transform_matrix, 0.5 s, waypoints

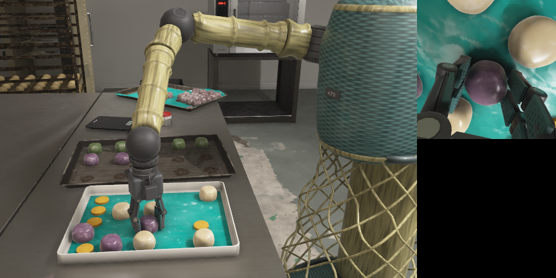R 804 -10 28, 0 0 -100, -100 -1 0, 53. Base. Camera 1046 842 614, -41 -83 -37, -90 44 1
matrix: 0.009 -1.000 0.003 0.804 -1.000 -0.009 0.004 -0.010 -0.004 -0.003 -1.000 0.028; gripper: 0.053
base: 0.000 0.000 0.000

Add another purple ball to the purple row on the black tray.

matrix: 0.009 -1.000 0.003 0.799 -1.000 -0.009 0.003 -0.027 -0.003 -0.003 -1.000 0.081; gripper: 0.049
